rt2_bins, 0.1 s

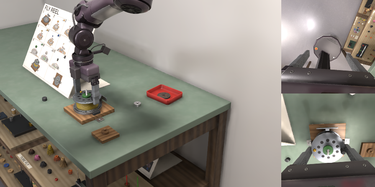R 361 -415 66, 0 0 -100, -96 -29 0, 97. L 272 142 191, 0 0 -100, 42 -91 0, 110. Base. Camera -707 -124 623, 81 -37 -45, -43 -90 -2

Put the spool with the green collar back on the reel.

0 128 128 128 128 128 128 68 128 128 128 128 128 128 0 128 128 128
